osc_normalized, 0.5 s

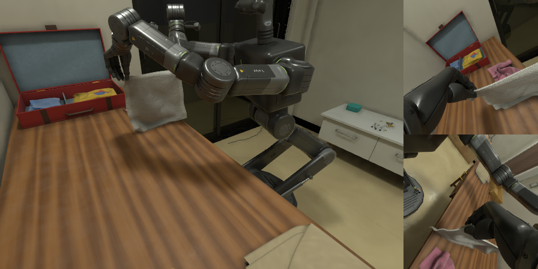R 405 -82 247, 25 -1 -97, -18 98 -5, 0, tips 17 39 126, 22 54 126, 3 48 126, -13 47 121, -28 49 109. L 625 -23 247, -2 -13 -99, -40 91 -12, 0, tips 16 -41 126, 22 -55 127, 4 -50 127, -12 -47 122, -27 -49 109. Base. Camera 617 836 471, -28 -82 -51, -95 32 0

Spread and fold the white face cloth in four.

[-0.068, 0.259, -0.340, -0.096, -0.025, -0.001, 1.00, 0.000, 0.000, 0.000, 0.000, 0.000, 0.000, 0.000, 0.000, 0.000, 0.000, 0.000, 0.000, 0.000, 0.000, 0.000, -0.077, 0.305, -0.313, -0.150, -0.035, 0.002, 1.00, 0.000, 0.000, 0.000, 0.000, 0.000, 0.000, 0.000, 0.000, 0.000, 0.000, 0.000, 0.000, 0.000, 0.000, 0.000, 0.000, 0.000, 0.000]
